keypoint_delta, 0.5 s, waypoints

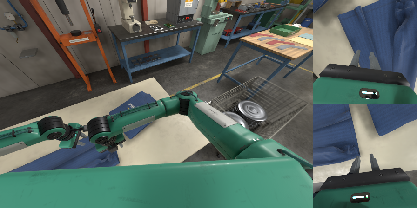R -196 551 156, 0 100 1, 87 0 49, 30. L -406 585 201, 0 99 11, 5 11 -99, 30. Base. Head -3 52. Camera 1469, 0 79 62, 100 0 0

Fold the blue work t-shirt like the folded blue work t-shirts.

R498504497481501488519501510 L505502508509502476488499518 B500500500 E500500
